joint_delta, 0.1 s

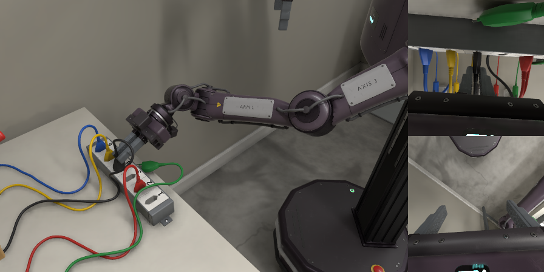R joints 156 16 -120 114 -55 54 -172, 373 -32 320, 0 0 -100, 0 100 0, 110. L joints 50 3 -55 40 56 -56 35, 758 253 80, 65 66 -37, -71 71 2, 12. Torso joints 690. Camera 519 859 703, 4 -74 -67, -100 -5 0

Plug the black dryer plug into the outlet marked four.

R498497498496500501497500 L496487510468477519527489
